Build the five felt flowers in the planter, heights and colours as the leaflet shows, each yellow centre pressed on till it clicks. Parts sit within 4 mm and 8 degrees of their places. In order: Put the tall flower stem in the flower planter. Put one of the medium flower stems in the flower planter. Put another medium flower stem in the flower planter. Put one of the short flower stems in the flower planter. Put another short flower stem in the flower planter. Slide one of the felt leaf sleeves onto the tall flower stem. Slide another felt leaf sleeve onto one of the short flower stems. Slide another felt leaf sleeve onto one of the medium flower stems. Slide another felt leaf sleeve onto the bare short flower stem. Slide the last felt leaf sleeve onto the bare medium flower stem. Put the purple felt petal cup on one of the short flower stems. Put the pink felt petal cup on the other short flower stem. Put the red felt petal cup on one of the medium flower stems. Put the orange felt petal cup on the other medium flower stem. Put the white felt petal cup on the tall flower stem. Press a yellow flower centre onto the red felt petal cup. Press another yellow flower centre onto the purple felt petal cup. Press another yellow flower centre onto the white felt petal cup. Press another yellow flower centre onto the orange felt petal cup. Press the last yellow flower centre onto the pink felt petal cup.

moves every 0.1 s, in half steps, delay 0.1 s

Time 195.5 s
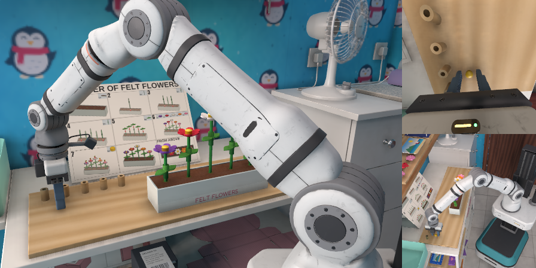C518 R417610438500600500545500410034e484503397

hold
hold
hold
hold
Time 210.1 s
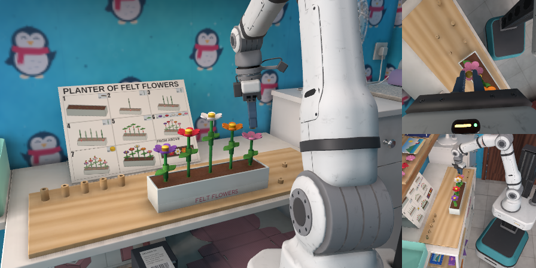C518 R541568473514599499493500400017e547469391

R498518486
R497520488
R497514495
R499512498500498500500
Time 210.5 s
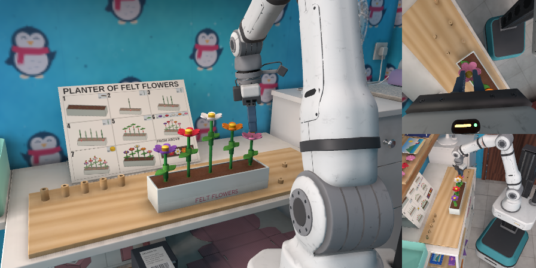C518 R541570471514599499493500400017e547469391

R500510500
R500510500
R500510500
R500506500
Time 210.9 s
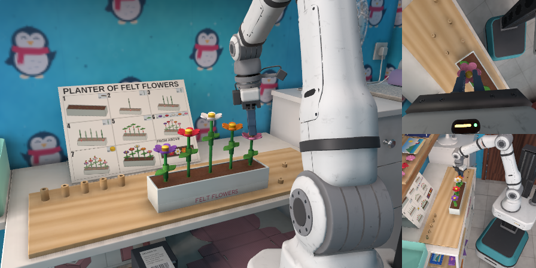C518 R541573471514599499494500400017e547470392

hold
R500502500
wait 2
R500506500
R500510500
R502514499
R502518499
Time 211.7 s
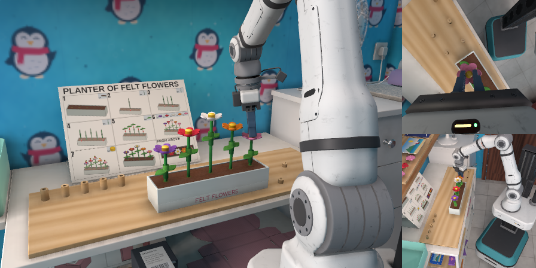C518 R541574471514599499494500400017e547470392

hold
hold
R500520500
R502524499
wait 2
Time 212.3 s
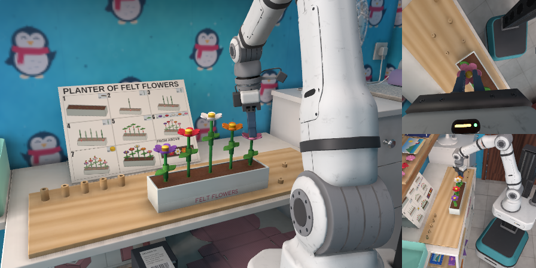C518 R541574471514599500494501400017e547470392

hold
R499512498
R499504498
R500496500
R500488500
R500488500
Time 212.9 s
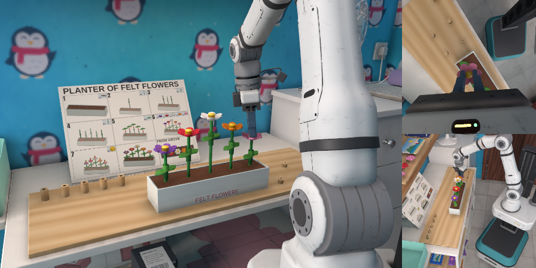C518 R541574471514599499494500400017e547470392

hold
hold
R500506500
R500510500
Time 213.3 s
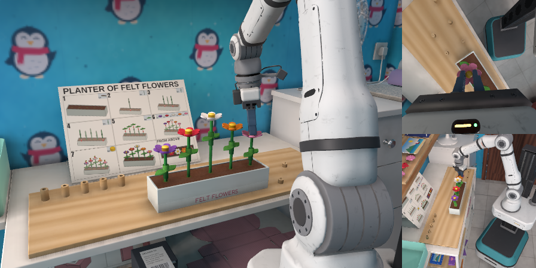C518 R541572471514599499494500400017e547469392

hold
R500504500
hold
hold
hold
